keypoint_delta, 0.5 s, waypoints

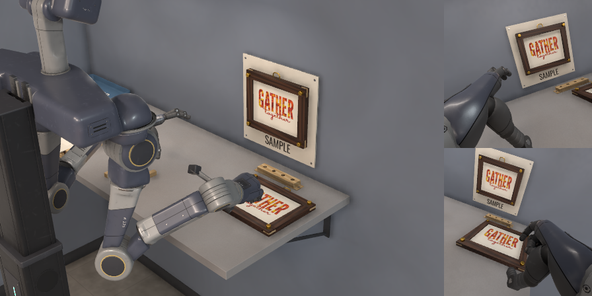R 26 912 1463, -3 85 53, 69 -36 63, 39, tips 15 9 116, 15 84 117, 7 43 74, -10 40 66, -21 39 60. L -176 931 1869, 71 70 0, -59 59 -54, 96, tips 15 36 106, 21 -129 107, 4 -130 108, -12 -131 104, -31 -125 83. Base. Camera 1964, -1 46 89, 100 3 0

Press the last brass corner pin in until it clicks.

R524508394505483535500467530t500500500i501501500m500500500r500500500l500500500 L501500500t500501499i500500500m500500500l500501501 B500500500
